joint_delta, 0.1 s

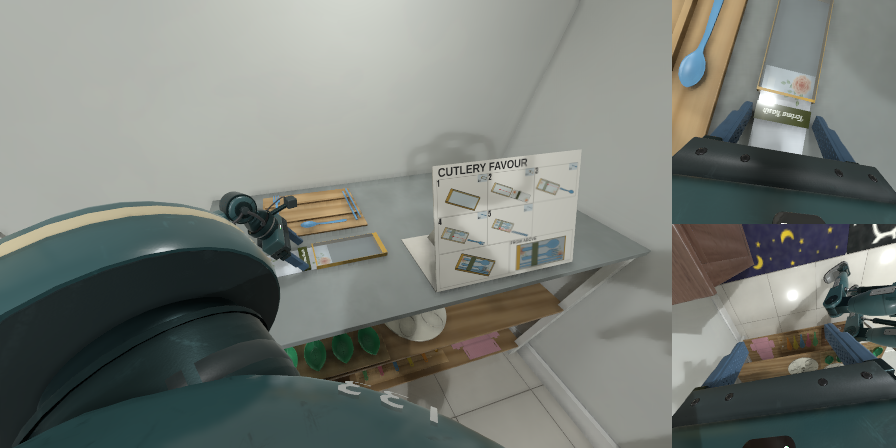R joints 13 135 -42 115 -41 53 104, 286 -481 166, 8 16 -98, -87 49 1, 107. L joints -37 41 44 124 -107 78 -33, 315 423 33, 48 -27 -84, -49 -87 -1, 84. Torso joints 327. Base. Head 45 40. Camera 89 60 484, 54 54 -64, 71 -71 0

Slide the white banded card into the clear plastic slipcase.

L464532553516512569521460 B500500500
